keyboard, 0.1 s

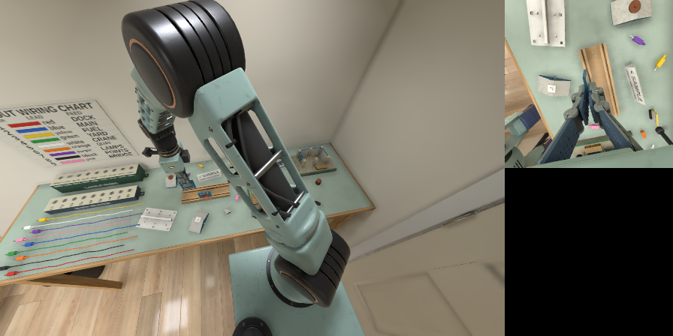R -271 578 382, -1 100 0, -19 0 98, 3. Base. Head -11 52. Camera 740, 0 79 62, 100 0 0

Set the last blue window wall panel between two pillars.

> d24 r12 w8 x3
